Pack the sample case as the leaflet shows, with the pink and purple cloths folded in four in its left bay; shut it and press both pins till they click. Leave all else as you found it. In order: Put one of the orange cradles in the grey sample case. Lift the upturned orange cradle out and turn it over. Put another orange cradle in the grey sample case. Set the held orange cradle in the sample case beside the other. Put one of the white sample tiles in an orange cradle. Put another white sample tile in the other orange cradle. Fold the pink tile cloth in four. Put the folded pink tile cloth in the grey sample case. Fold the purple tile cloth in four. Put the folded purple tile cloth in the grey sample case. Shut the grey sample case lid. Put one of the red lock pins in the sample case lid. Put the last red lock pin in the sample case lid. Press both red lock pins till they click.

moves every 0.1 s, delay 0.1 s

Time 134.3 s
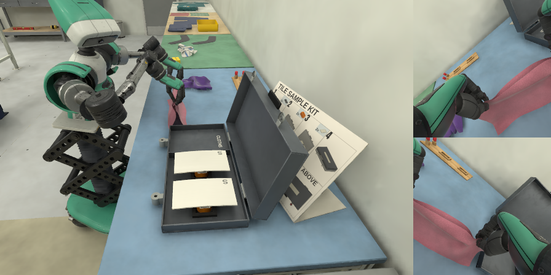C536 R464623497501600500600499510000t513538624i522550625m505550626r488547621l472549609e422587411 L459623549501600500400501491000t515466625i522451625m503452626r487453622l473451609e413608623

R496462505 L496462504500500501500e497461504
R497471504 L498471503e497471502
R499484502 L499484502e498484500
hold
L500499500
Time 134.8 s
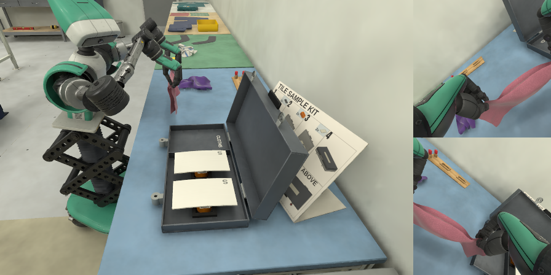C536 R462605500500600501600500510000t513538624i522550626m505550626r488547621l472549609e424580415 L457605551500600500400500491000t515466625i522451625m503452626r487453622l473451609e412590625

hold
hold
R499500500
hold
hold
